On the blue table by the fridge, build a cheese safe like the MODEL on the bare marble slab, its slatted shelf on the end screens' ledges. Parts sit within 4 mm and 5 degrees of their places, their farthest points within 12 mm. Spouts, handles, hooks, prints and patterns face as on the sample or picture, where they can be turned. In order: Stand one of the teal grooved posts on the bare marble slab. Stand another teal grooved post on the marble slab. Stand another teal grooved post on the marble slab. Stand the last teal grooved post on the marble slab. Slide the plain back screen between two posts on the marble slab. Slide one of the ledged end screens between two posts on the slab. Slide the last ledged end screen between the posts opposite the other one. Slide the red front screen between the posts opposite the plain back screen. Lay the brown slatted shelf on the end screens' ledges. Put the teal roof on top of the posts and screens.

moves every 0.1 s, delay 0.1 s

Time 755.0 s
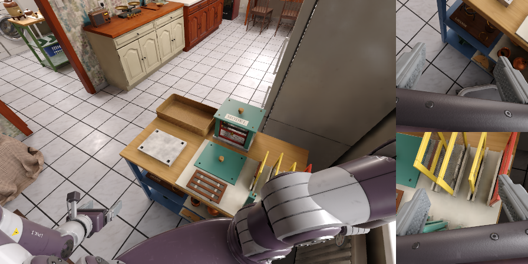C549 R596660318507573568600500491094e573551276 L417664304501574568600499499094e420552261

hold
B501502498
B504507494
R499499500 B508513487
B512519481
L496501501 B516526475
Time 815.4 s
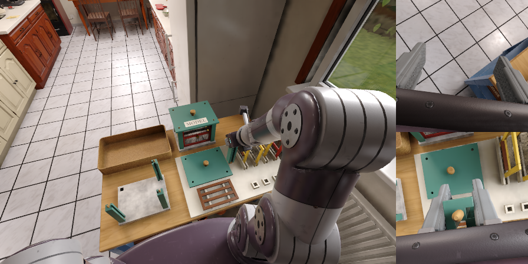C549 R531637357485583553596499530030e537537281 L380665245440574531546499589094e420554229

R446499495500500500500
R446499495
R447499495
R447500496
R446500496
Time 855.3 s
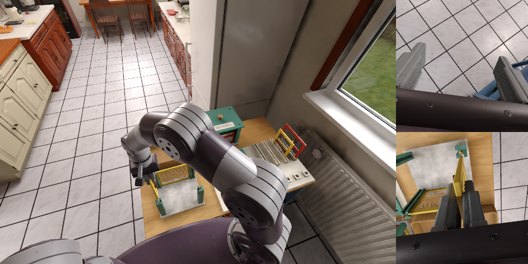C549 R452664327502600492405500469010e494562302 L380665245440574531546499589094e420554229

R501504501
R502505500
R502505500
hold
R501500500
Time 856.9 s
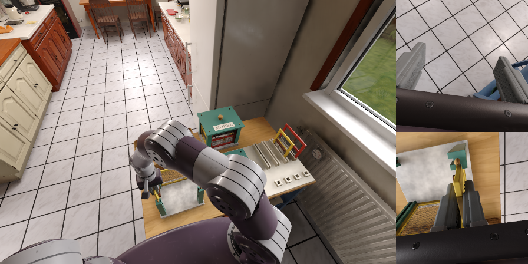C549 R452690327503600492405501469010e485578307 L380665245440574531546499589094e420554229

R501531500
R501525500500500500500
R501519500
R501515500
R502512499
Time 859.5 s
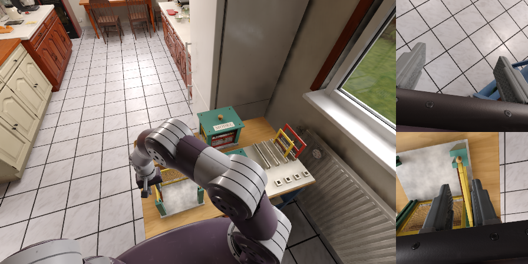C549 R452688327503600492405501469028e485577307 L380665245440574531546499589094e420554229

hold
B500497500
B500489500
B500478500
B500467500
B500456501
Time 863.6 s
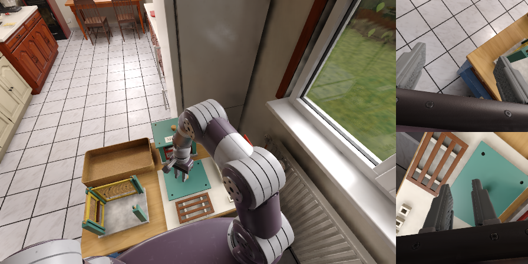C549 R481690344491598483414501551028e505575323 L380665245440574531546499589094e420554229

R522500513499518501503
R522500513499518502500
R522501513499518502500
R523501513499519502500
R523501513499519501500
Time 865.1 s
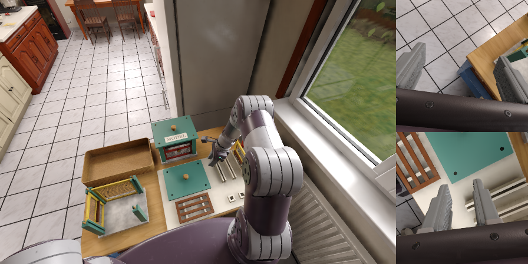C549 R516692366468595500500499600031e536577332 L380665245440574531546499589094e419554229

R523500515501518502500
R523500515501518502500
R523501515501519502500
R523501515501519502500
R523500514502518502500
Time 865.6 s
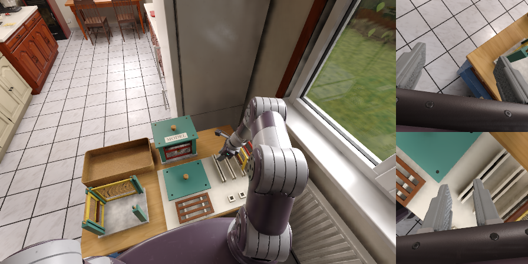C549 R530692375466593515538499592031e545579332 L380665245440574531546499589094e419554229

R523500514502518502503
R523500515502519502500
R524500515502519501500
R524500515502518501500
R524501515502518501500
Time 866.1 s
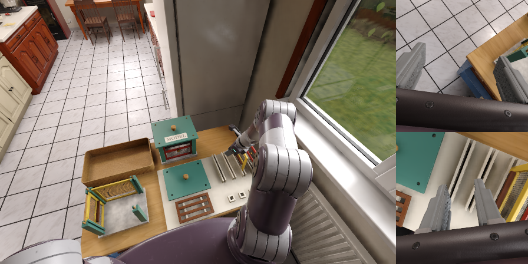C549 R543693384470591529568499573034e551582331 L380665245440574531546499589094e419554229

R524501514503519501500
R524500514503519501500
R525500514503519501500
R523500514503518501500
R519499512502514500500
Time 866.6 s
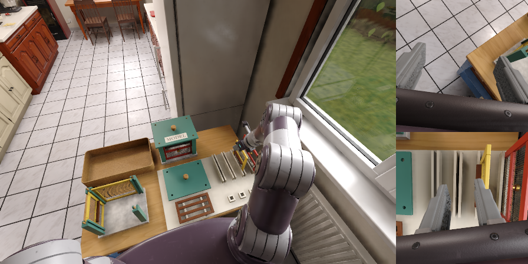C549 R556694392480589542590499544034e556585331 L380665245440574531546499589094e419554229

R514500508501510500500
R507499504501506500500
hold
hold
hold
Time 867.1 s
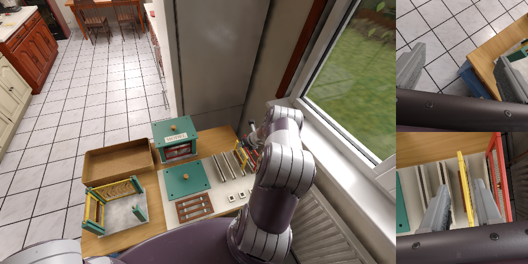C549 R562694395487587547596499529034e557586331 L380665245440574531546499589094e419554229

hold
hold
hold
R499500499
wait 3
R500506503
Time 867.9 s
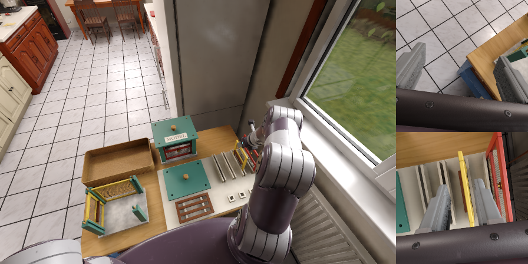C549 R562694396487587547596499529034e557586331 L380665245440574531546499589094e419554229

R499514508
R498522512
R497526514
R496525513
R497521511
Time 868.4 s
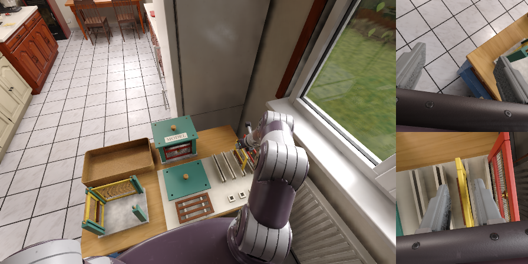C549 R561703400487588546596499529034e557596336 L380665245440574531546499589094e419554229

R497516509
R498511507
R499506503
hold
hold
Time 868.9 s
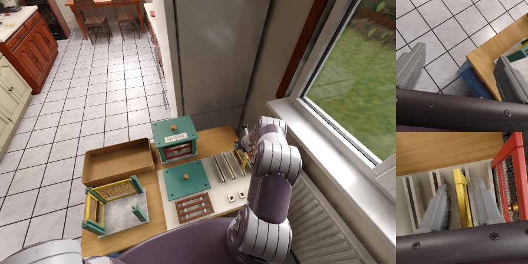C549 R560711405487587547596499529034e556605339 L380665245440574531546499589094e419554229

R500498499500500500466
hold
hold
hold
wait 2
R500490499
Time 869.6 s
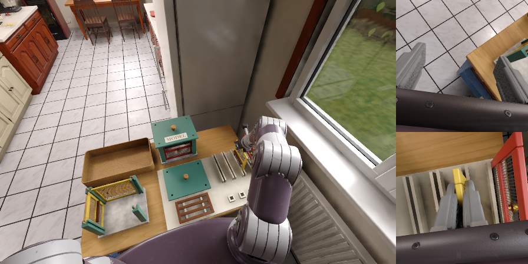C549 R560711405487587547596499529010e556604339 L380665245440574531546499589094e419554229

R500478500
R500467500
R498460498
R490459494
R480463490
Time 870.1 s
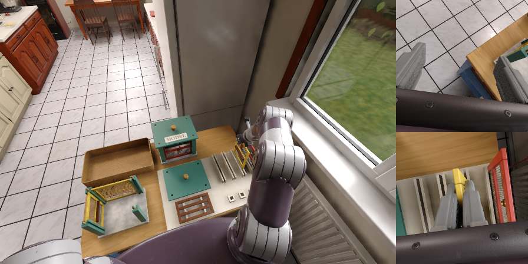C549 R559696405487587547596499529010e555593338 L380665245440574531546500589094e419554229

R467472484
R457480479
R453483477
R452484475
R452485475
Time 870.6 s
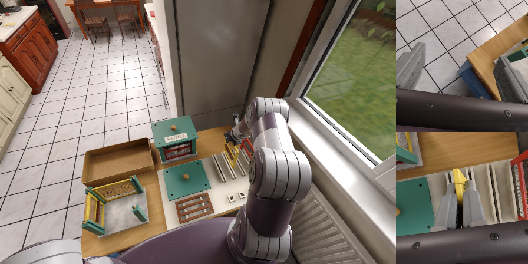C549 R539683395487587547596498529010e544577329 L380665245440574531546500589094e419554229

R452485476
R452484476
R452484476
R452485477
R452485477
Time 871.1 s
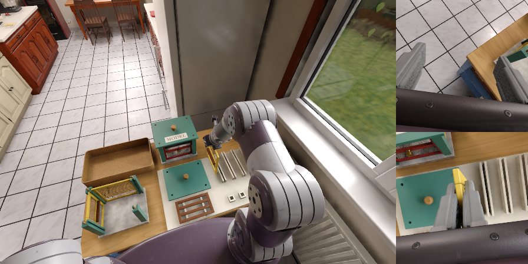C549 R513675383487587547596499529010e529569317 L380665245440574531546499589094e419554229

R452485476
R452484477
R452484477
R452485477
R452485477
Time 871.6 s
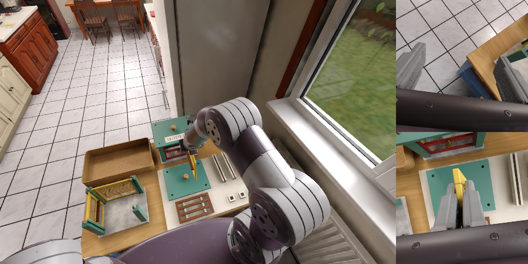C549 R486666370487587547596499529010e517562307 L380665245440574531546499589094e419554229

R452485477
R452485477
R452484477
R452484477
R453485477
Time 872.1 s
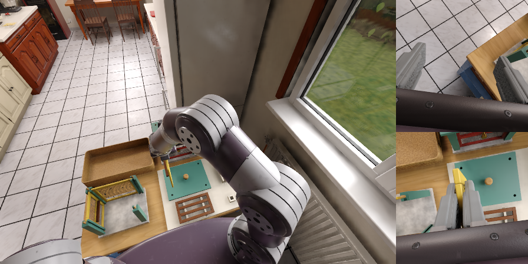C549 R460658358487587547596499529010e504556301 L380665245440574531546499589094e420554229

R453484477
R453484477
R453484477
R454485478
R460490481
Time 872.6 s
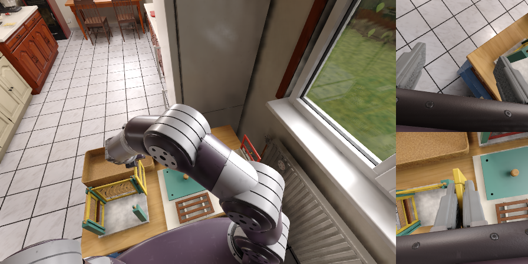C549 R434649345487588546596499529010e492556295 L380665245440574531546499589094e420554229

R469497485
R481506491
R492513496500500501500
R498509499
hold
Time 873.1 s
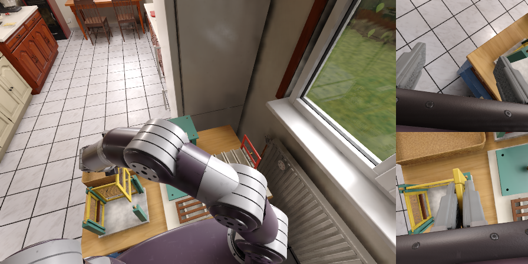C549 R422652340486588546596500529010e483562292 L380665245440574531546499589094e420554229

hold
hold
hold
R502500500
R503500500
hold
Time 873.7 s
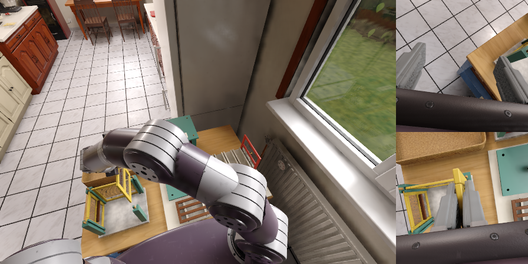C549 R422652340486588546596500529010e483562292 L380665245440574531546499589094e420554229

hold
hold
R501505501
R501512502500499500500
R502518502
R502520501499499500500
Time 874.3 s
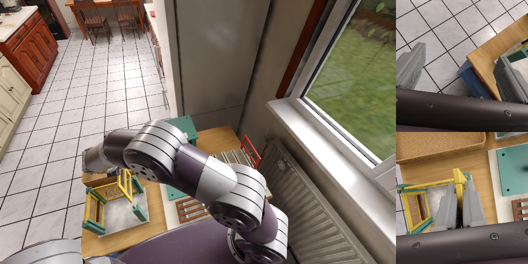C549 R422654340486588546596500529010e482564293 L380665245440574531546499589094e420554229

R502518500
R502513500
R501507500
hold
hold
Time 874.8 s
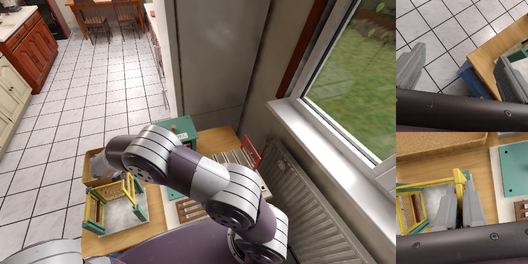C549 R422663341486588545595500530010e480568294 L380665245440574531546499589094e420554229

hold
R502501500501500501500
R501502500
R501503499
R501504499
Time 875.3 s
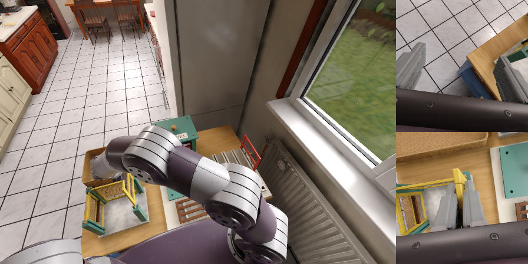C549 R422664341485587546595501530010e480569294 L380665245440574531546499589094e420554229

R501505500
R501505500
R502503500
hold
hold
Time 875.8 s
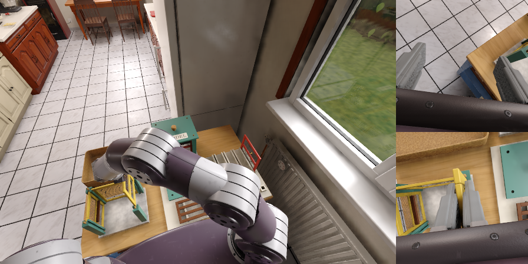C549 R422667341485587546595501530010e479570295 L380665245440574531546499589094e420554229

hold
R501508499
R501518499
R502526500
R502530500
R502534500
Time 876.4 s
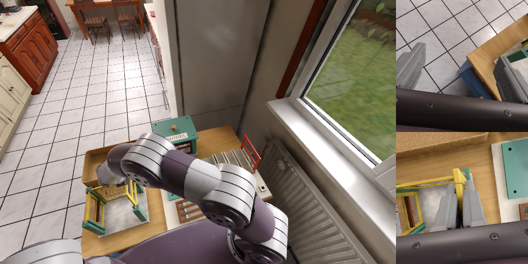C549 R422676340485587546595500530010e477575295 L380665245440574531546499589094e420554229

R502534499
R502534499500500501500
R502533499
R502533499
R502532499
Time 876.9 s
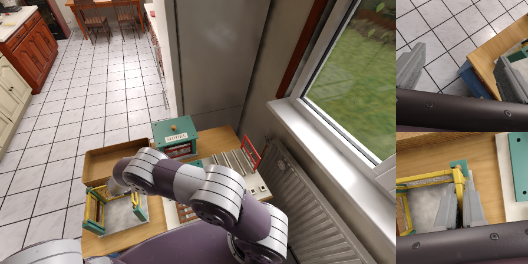C549 R422695340485587546595501530010e472589297 L380665245440574531546499589094e420554229

R502526500
R502519500
R501514500
R501512499
R501507499
